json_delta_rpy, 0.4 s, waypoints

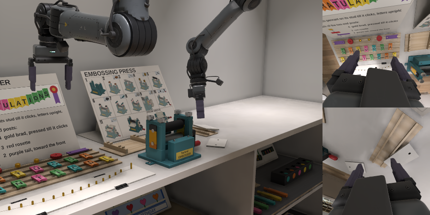R 316 -376 77, -22 11 -97, 60 -77 -22, 81. L 400 246 252, 10 0 -99, -29 -96 -3, 94. Base. Camera -635 790 413, 70 -69 -20, -70 -71 1

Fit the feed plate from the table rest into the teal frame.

{"right": {"position": {"x": 21.1, "y": -56.8, "z": -6.3}, "rotation": {"roll": -2.0, "pitch": -5.2, "yaw": -42.4}}, "left": {"position": {"x": 0.2, "y": 0.2, "z": 0.2}, "rotation": {"roll": 0.1, "pitch": 0.0, "yaw": 0.0}}, "base": {"forward": 0.0, "left": 0.3, "turn_left": 0.0}}
